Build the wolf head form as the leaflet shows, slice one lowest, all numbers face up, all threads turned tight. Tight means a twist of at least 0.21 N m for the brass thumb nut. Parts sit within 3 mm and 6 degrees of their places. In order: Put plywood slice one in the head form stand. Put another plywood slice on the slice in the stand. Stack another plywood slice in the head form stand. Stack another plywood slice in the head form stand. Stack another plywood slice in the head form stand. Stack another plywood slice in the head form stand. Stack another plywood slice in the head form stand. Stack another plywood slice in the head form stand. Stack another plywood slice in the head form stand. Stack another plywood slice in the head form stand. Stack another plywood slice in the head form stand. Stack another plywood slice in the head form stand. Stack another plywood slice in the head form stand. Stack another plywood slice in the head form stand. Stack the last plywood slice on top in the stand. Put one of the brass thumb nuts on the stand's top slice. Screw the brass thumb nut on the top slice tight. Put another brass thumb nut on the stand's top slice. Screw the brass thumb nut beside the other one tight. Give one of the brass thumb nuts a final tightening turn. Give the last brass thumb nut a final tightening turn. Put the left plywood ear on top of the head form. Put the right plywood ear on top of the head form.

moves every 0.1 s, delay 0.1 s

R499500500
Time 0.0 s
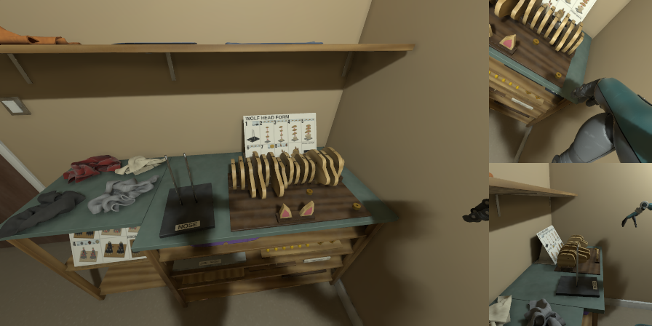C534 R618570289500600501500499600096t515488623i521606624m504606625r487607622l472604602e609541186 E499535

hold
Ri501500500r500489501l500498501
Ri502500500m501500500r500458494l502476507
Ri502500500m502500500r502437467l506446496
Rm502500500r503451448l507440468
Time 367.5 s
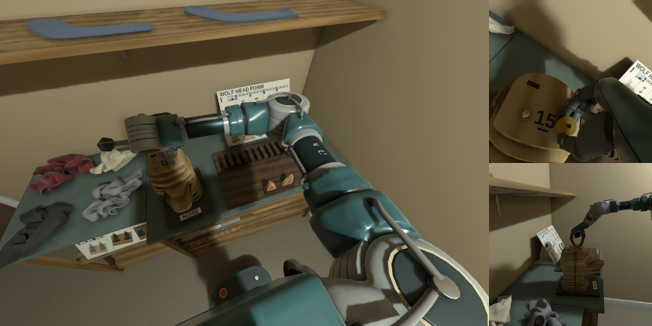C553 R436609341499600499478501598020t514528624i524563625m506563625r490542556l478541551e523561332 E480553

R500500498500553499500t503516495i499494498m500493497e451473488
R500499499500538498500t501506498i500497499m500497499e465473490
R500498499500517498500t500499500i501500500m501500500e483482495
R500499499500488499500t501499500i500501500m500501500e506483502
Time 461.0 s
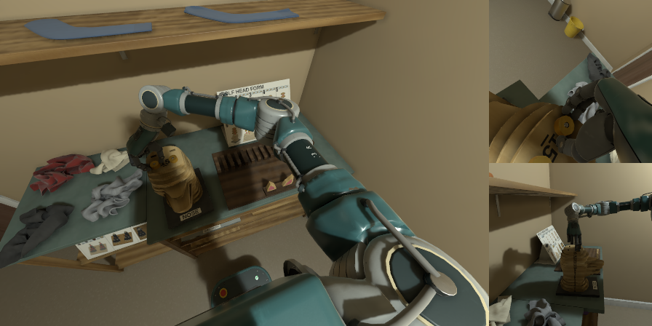C553 R422610334500600500421500439030t515524624i524569626m506569625r490540564l478540558e517563329 E480553

hold
hold
hold
R499500498500499500500t500503500i499495499m500498500
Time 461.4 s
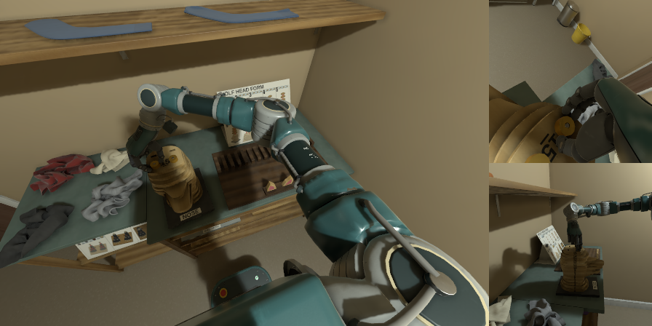C553 R422610334500600500423500436030t515524624i524569626m506569625r490540566l478540559e516564329 E480553

R500500498500498500500t500505500i499494499m500496500
Ri500494500
R500499498501501500500t500499500i500499500m500496500
R500499498501501500500i500501500m500496501
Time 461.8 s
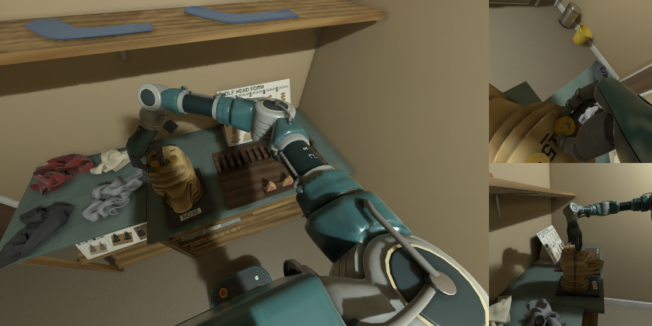C553 R422610334500600500424499435024t514527625i524565625m506566625r490540566l478540559e516564329 E480553

R500500498500499500500m500496501
R500500498500500500500t501507499i500497499m500499499
R500500499500502500500t502515496i499492498m500495497r500500497l501500498
R500500499500508500500
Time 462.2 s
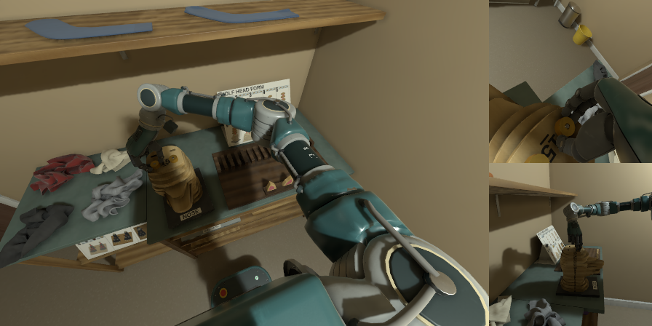C553 R422610334499600500424500435024t514525624i524565625m506563626r490540566l478540559e516564329 E480553

R499500498500513500500t502514496i499493498m500494497r500500497l501500497
R500500498500515500500t502516496i499492498m499493497r500500497
R499500499500516500500t504519495i498491498m499491497l501500498e512495503
R499500499500516500500t506522493i498490497m499489496r500500497l500500498
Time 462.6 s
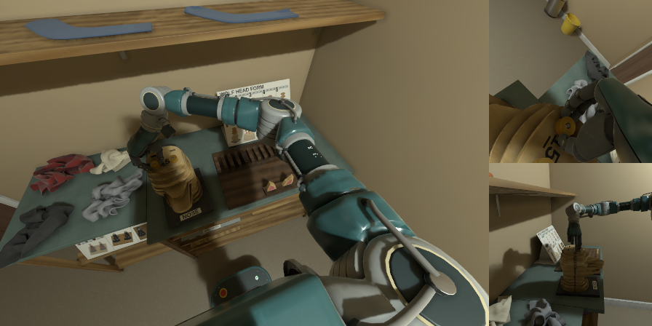C553 R422610334499600500415499448021t512528624i524563625m506564625r490540562l479540556e520564330 E480553

R499499499500516500500t507524492i498489496m500488495l500500498
R499500499500516500500t509527490i498487495m500488494r500501497l500500498
R499500499501515500500l500501498
R499499499501509500500t511527491r500501498l500501498
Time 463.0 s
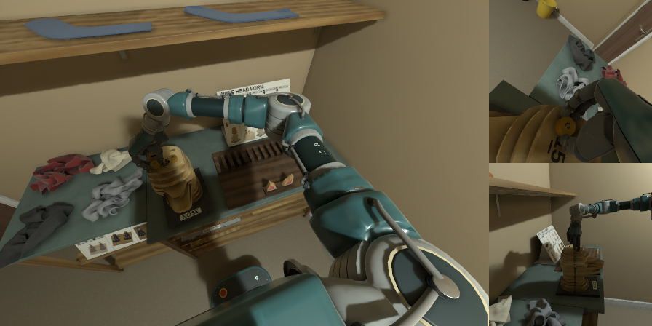C553 R422610334499600500405499469019t510529623i525562625m507563625r490540559l479540554e524561332 E480553

R499499499r500501498
R499499499500501500500
Rt513527490r499501499l500501499
hold
R499499499500502500500
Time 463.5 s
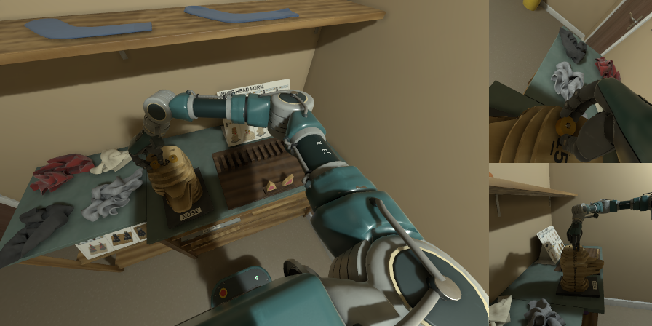C553 R422610334499600500403499477019t510529624i525561625m507563625r490542556l478541552e526560332 E480553

R499500499500508500500t512527490m499487495r500501499
R499500499500515500500e503488502
R499500499501519500500
R499499500501518500500
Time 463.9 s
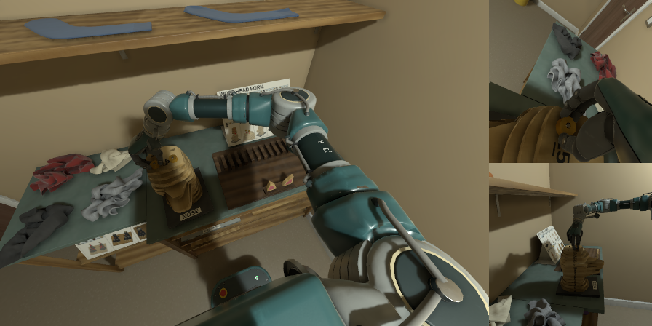C553 R422610334499600500401499484019t513529624i525561624m506564625r490542556l478542551e527557332 E480553

R499499500500512500500
hold
hold
hold
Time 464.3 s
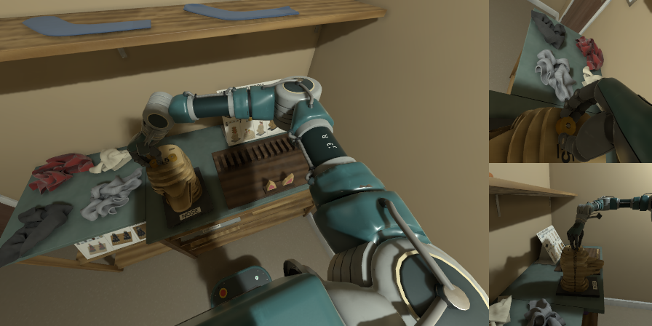C553 R422608334499600500400499504019t513529624i525561624m506563625r490543556l478542551e528553333 E480553

R499500500500508500500
R499500500500516500500
R499500500501520499500t512527490i496487496
R499500500501519499500
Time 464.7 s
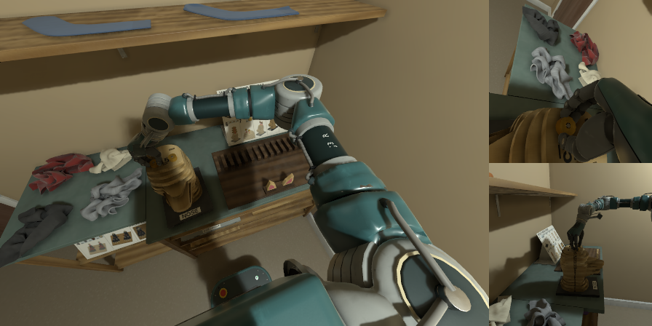C553 R422608334499600500401499515019t513529624i525561624m506563625r490543556l478542551e528552333 E480553

R499499501500512500500
R500500501500505500500
R500500501
hold
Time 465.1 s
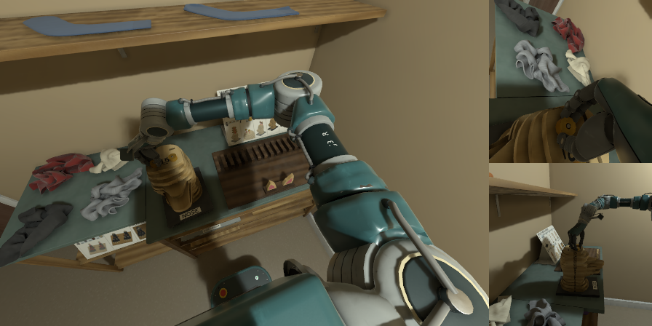C553 R422608334499600500405499531019t515528624i524561625m506563625r490543556l478542551e527550333 E480553

R500500501501502499500
R500500501501506499500
R500500501500511499500
R500500501500513500500t510528489i497487495m499489495e494494499
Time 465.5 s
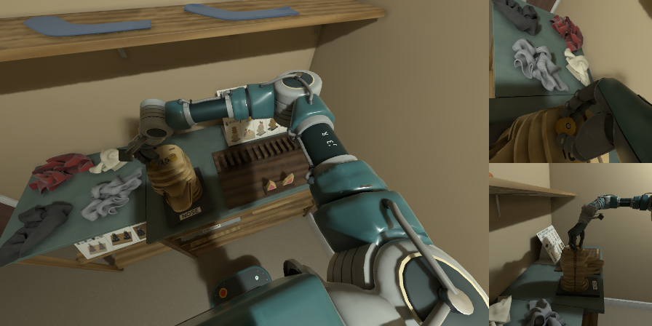C553 R422608334500600500406500534019t515528624i524561625m506563625r490543556l478542551e527550333 E480553

R500500501501513500500
R500500501501509499500
R500500501
hold
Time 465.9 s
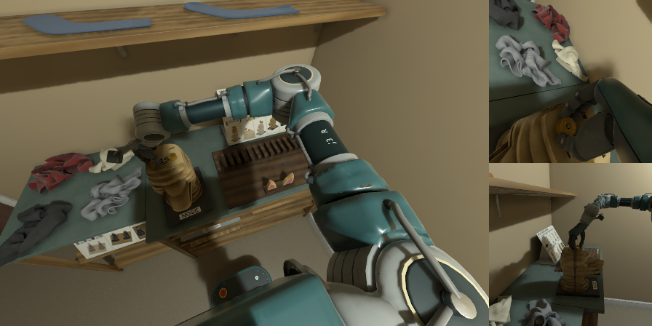C553 R422607334499600500412499548019t515528624i524561625m506563625r490543556l478542551e525547333 E480553

hold
R500500499500500500500
hold
hold
hold
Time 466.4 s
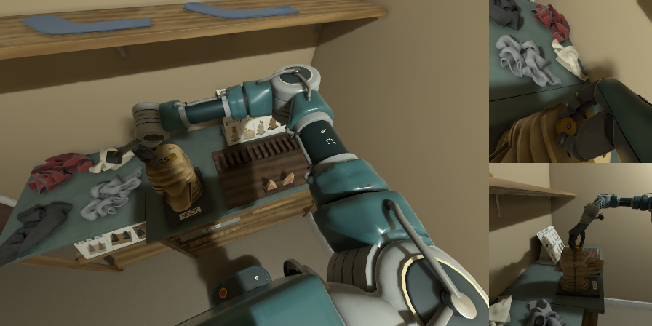C553 R422607334499600500412499548019t515528624i523561625m506563625r490543556l478542551e525547332 E480553

R499500498500500500500
hold
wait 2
R500500500t507520494i498491497m500492498
R500500501501501499500t502506499i500497499m500498499
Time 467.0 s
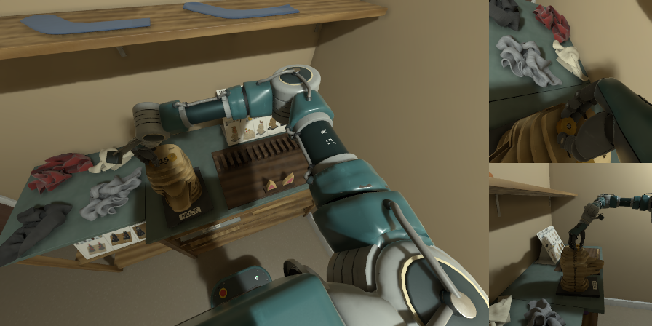C553 R421607334499600500412499547019t515528624i523561625m505563625r490543556l478542551e525547332 E480553

R500500502t500499500i500501500m500501500
R500499501501502499500t500499500i500501500
R501490500500502500500t501499500i499502500m500502500
R500482499t500501500i499500500m500501500
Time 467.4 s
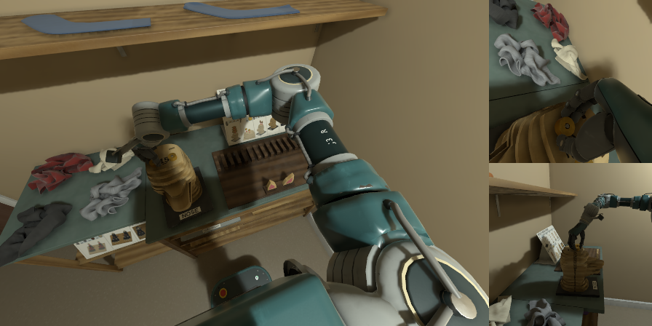C553 R422607335500600500412500548023t514526624i524563625m505564625r490543556l478542551e525547332 E480553

R502483500500496500500t500497500i500503500m500504500
R503491499500491499500t500496500i500507500m500505500r500500503l501498502
R504497501500488500500r500499503l501497503
R505499502500486500500i500504500m501503500r500498507l500498505
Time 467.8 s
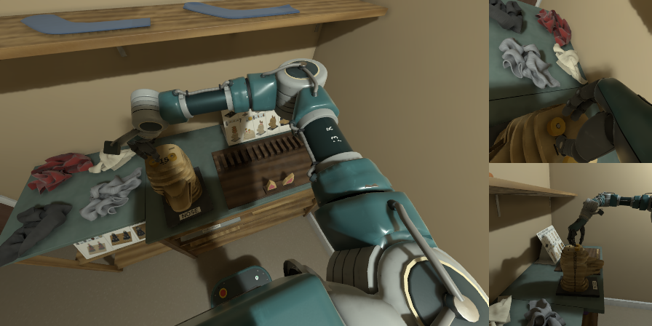C553 R423601335500600500409500542031t514523624i523569625m506569625r490542557l478540552e527545332 E480553

R506500502500485500500r500500504
R505500501500485500500r500500503l500500502e509504501
R505500501500485500500r500500502l501500502e507504500
R505500501500485500500r500500502e506506501
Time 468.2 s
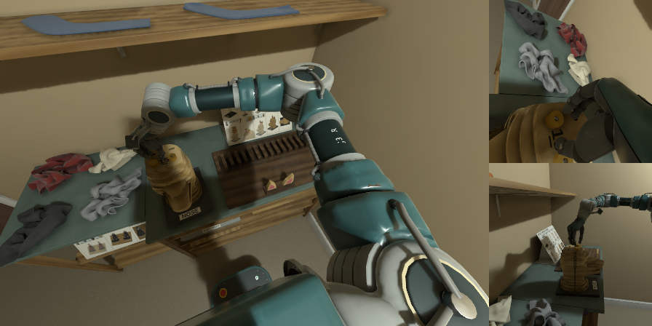C553 R425602336500600500402500521034t514522624i523571625m506571625r490541562l478539556e531547333 E480553

R506500501500485500500r500500502l501500502
R506499502500484500500r500500502l500500502
R506501502500484500500
R505499502500485500500r500499501
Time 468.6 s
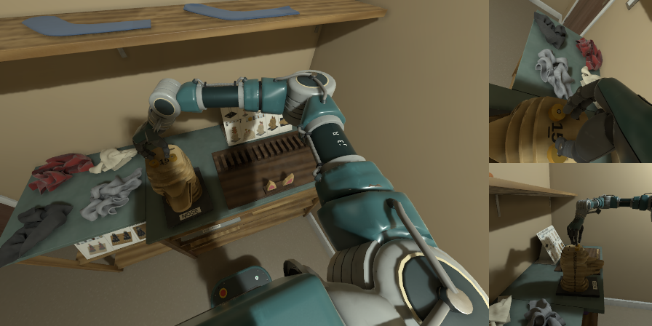C553 R428602338500600500400500498034t514522624i523571625m506571625r490541565l479539559e533550333 E480553

R506500501500485500500r500499501
R506500501500485500500
R506499501500485500500
R505500501500484500500
